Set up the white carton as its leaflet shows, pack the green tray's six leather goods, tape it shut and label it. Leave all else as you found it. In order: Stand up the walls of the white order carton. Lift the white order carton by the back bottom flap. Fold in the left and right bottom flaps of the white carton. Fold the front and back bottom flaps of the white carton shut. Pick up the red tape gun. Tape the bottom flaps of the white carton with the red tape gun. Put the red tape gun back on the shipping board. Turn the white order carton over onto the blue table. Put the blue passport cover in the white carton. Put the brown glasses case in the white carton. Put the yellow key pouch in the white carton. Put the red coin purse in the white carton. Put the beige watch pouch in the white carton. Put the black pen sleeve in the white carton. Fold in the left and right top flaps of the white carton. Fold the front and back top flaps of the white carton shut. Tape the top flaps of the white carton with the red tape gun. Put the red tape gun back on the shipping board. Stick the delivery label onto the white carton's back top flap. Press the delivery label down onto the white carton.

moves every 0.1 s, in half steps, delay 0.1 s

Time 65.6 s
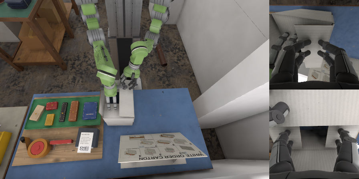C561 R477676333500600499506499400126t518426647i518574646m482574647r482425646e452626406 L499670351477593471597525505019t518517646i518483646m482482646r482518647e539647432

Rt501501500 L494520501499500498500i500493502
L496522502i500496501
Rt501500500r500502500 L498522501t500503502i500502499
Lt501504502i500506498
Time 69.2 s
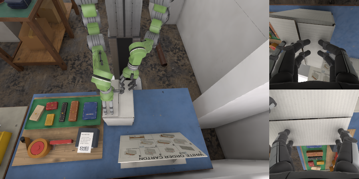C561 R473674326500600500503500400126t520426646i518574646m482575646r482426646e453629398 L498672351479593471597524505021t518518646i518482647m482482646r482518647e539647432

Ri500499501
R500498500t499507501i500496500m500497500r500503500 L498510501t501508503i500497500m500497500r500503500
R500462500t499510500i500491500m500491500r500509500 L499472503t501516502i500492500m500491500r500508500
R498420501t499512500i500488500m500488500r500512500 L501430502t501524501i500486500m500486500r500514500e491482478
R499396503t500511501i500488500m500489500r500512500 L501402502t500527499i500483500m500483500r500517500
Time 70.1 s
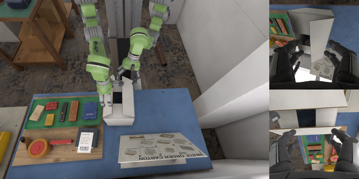C561 R473652326501600499503499400093t518443647i518552647m482553647r482448647e453614397 L498652351478593471597524505078t518548646i518454647m482456647r482544647e536638426

Rt500507500i500488500m500489500r500512500
Rt500509500i500489500m500488500r500512500
Rt500509500i500495500m500490500r500505500
Rt500509500i500496500m500495500r500504500
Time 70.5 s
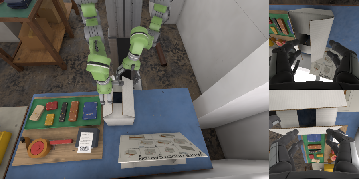C561 R473652326500600500503500400070t518452647i518539647m482540647r482462647e453614396 L498652351478593471597524505080t518548646i518452647m482453647r482548647e536638426

Rt500509500m500497500
Rt500499500i500497500m500497500r500503500 L500500504
Rt500511498i500480496m500480496r500520496
Rt500503500i500499500m500500499r500501500
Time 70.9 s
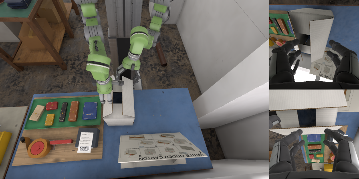C561 R473652326500600500503500400060t518459647i518535647m482534647r482465647e453614397 L498652351478593471597524505080t518548646i518452647m482453647r482548647e536638427

Rt500503500i500501500m500501500r500499500
Rt500499500i500509501m500509501r500491501
R493498499m500505501 L503494501
R470494486500504500500 L510478493495504498500
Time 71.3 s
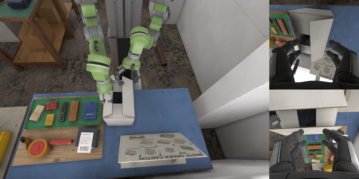C561 R473652326500600500503500400053t518464646i518533646m482533646r482467646e453614396 L498652351478593471597524505080t518548646i518452647m482453647r482548647e536638427

R442488472500508500500 L518460484489508497500
R416484456500512500500 L528442476486512494500
R398484447500514500500e467490454 L533428469485514492500
R392482444500516500500 L537424467482514491500
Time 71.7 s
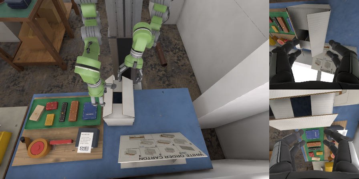C561 R460650318500600500496500400054t518465646i518535646m482535647r482465646e448611389 L503642347479591465598522497080t518548646i518452647m482452647r482548647e536634423

R392480444498516501500 L535424468482514491500
R390480445498514501500 L536424470482514491500
R391478447498514501500 L538422469479514491500
R392478446498516501500 L538422469479514491500
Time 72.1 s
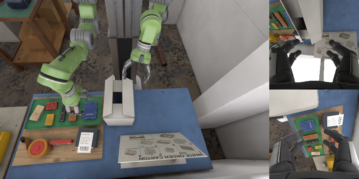C561 R436646306501600501486501401054t518465646i518535646m482535647r482465646e439606377 L511626339480587456598514484081t518548646i518452647m482452647r482548647e536627416

R392480444496516502500 L538422469482514491500
R392480444496516502500 L538424469482516491500
R395480447498514501500 L536428470482514491500
R411482454498512501500 L530438475484512495500
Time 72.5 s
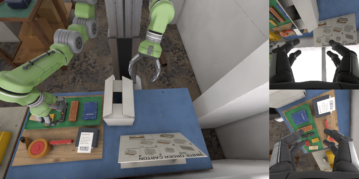C561 R413642293501600501474501403055t518465646i518535646m482535647r482465646e427598365 L518610331480582447596505471081t518548646i518452647m482452647r482548647e538620409

R435486466496510502500 L525452483486508496500
R467490484 L515474494
L508490503
L505498504500500500500
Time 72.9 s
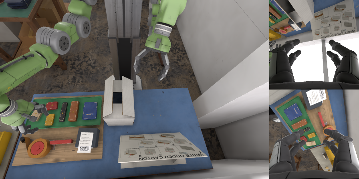C561 R401640287501600500469501405055t518465646i518535646m482535647r482465646e422593360 L522601327479579442594500466081t518548646i518452647m482452647r482548647e539617406

hold
hold
L501500502
hold
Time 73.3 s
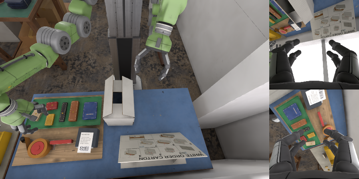C561 R401640287500600499469500405055t518465646i518535646m482535647r482465646e422594360 L522601328479579442594500466081t518548646i518452647m482452647r482548647e539617406

hold
R504498503
L504498503
hold
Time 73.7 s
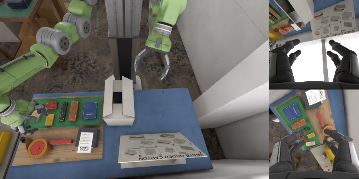C561 R401640287500600499469500405055t518465646i518535646m482535647r482465646e423594360 L522601327479579442594500466081t518548646i518452647m482452647r482548647e539617406

hold
L501500502
B499497502
B497491506
B494482512
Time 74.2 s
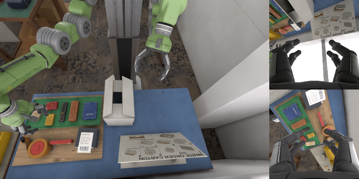C561 R402640286500600500470500405055t518465646i518535646m482535647r482465646e422594360 L522602328479579442594500467081t518548646i518452647m482452647r482548647e538617406

B492474518
B489465524
B487458529
B485451534
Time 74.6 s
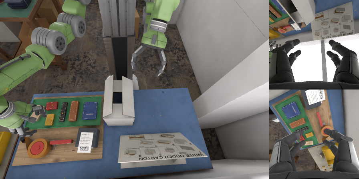C561 R400640284500600499475499403055t518465646i518535646m482535647r482465646e417594359 L518601332483579441596501472081t518548646i518452647m482452647r482548647e531617411

B484446537
B483443540
B482442541
B482440542
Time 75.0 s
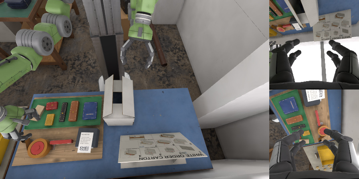C561 R395640280500600499486500401055t518465646i518535646m482535647r482465646e405594356 L507601341490579439599500483081t518548646i518452647m482452647r482548647e513617420

B482440541
B483443540
B484447537
B485451534
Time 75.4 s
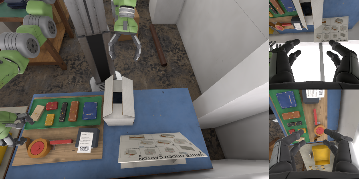C561 R391640275501600500498500400055t518465646i518535646m482535647r482465646e392593351 L495601349497579438600500495081t518548646i518452647m482452647r482548647e491617428

B486456530
B489463526
B491472520
B493480515
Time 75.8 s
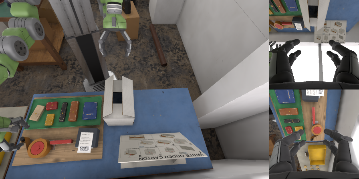C561 R389640270501600500506500400055t518465646i518535646m482535647r482465646e382593347 L486601353502579438600500504081t518548646i518452647m482452647r482548647e474617432

B496489508
hold
hold
hold
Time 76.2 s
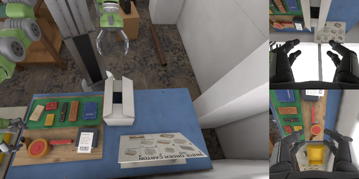C561 R389640270500600500508500400055t518465646i518535646m482535647r482465646e380593345 L484601354504579438600500506081t518548646i518452647m482452647r482548647e469617433

hold
hold
hold
hold
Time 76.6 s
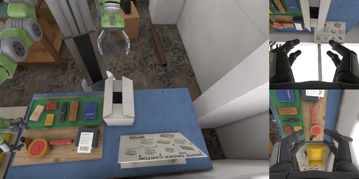C561 R389640270500600500508500400055t518465646i518535646m482535647r482465646e380594345 L484601354503579438600500506081t518548646i518452647m482452647r482548647e469617433

hold
hold
hold
R502500504 L502500504
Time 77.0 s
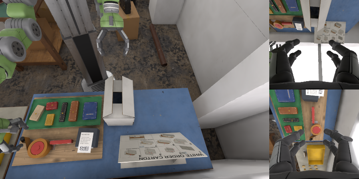C561 R389640269500600500508500400055t518465646i518535646m482535647r482465646e379594345 L484601354504579439600500506081t518548646i518452647m482452647r482548647e469617433

R500506504e501508497 L500508504e501508497
R498516505e501518497 L498518505e501520497
R498528505e501530497 L499528503e503530496
R499538503e501538497 L501538502e501538497
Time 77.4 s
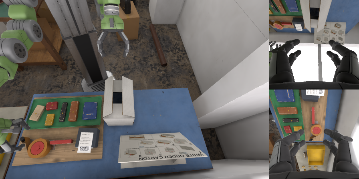C561 R389644270500600500508499400055t518465646i518535646m482535647r482465646e379597345 L484605354504579438600500506081t518548646i518452647m482452647r482548647e469620433

R502546504e501544497 L501548502e501548497
R502550504e501548497 L502552504e501554497
R502548504e501548497 L500548504e501550497
R500546504e501546497 L500546504e501548497
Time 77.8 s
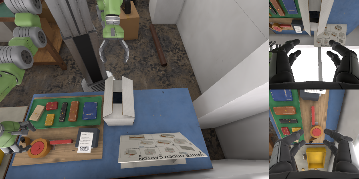C561 R389655269500600500509500400055t518465646i518535646m482535647r482465646e380608345 L484616354504579438600500506081t518548646i518452647m482452647r482548647e469631433

R500542504e501544497 L500544504e501546497
R500542504e501544497 L500542504e501544497
R500542504e501542497 L499542503e501544497
R502544504e501544497 L501544502e501544497
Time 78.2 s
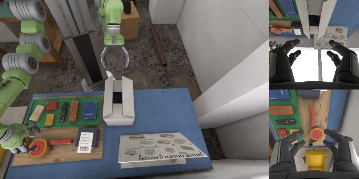C561 R389663270500600500508500400055t518465646i518535646m482535647r482465646e380615345 L484624354504579438600500506081t518548646i518452647m482452647r482548647e469638433

R501542502e501544497 L501544502e501546497
R499542503e501544497 L502544504e501546497
R500540504e501544497 L500542504e501544497
R500540504e501542497 L500542504e501544497
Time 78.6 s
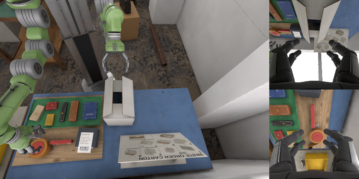C561 R389674270500600500508500400055t518465646i518535646m482535647r482465646e379627345 L484635354504579438600500506081t518548646i518452647m482452647r482548647e469650433

R500540504e501540497 L500540504e501542497
R500538504e501538497 L501538502e501540497
R502536504e501538497 L501538502e501538497
R501536502e501538497 L499538503e501540497
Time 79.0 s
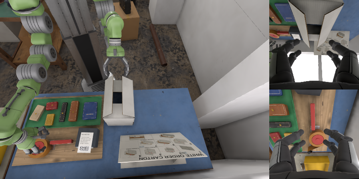C561 R389683270500600500508500400055t518465646i518535646m482535647r482465646e380636345 L484644354503579438600500506081t518548646i518452647m482452647r482548647e469659433

R499538503e501540497 L500538504e501540497
R500538504e501540497 L502538504e501540497
R500534504e501536497 L502536504e501538497
R502526504e501530497 L500530504e503532496
